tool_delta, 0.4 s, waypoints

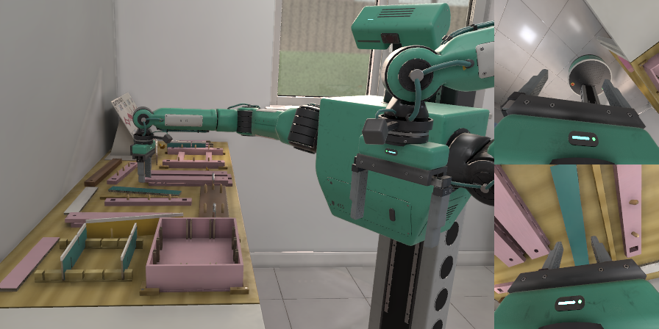R -345 447 1491, 1 100 -1, -11 0 -99, 57. L 214 231 582, 0 100 0, -62 0 78, 110. Base. Camera 506, 1 25 97, 100 -4 0

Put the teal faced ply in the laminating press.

R500500545500500500500 L500500500 B500500500
